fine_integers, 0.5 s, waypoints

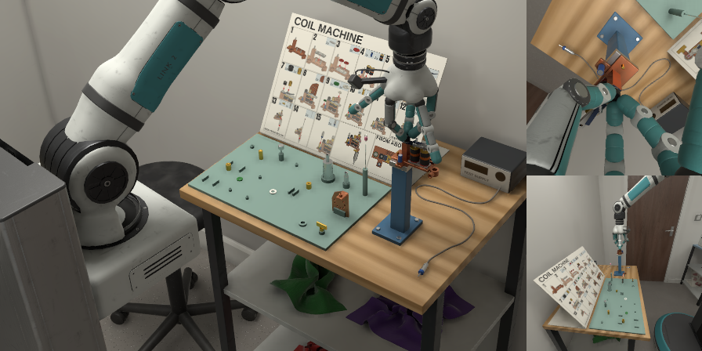R 671 -121 244, 0 0 -100, 99 -14 1, 6, tips 0 -11 146, 112 -37 130, 6 8 146, -6 9 147, -112 -36 130. Base. Camera -444 -944 1162, 54 60 -59, 71 -70 -6
67138,-12075,24450,23658,20577,15,555,0,-1138,14640,11228,-3700,12958,650,809,14629,-582,882,14681,-11164,-3610,13036,0,0,0

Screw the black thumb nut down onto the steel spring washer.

67032,-12030,24118,30901,5719,-85,444,0,-1127,14702,11303,-3726,12914,382,737,14517,-573,784,14574,-11320,-3679,12843,-3,60,1
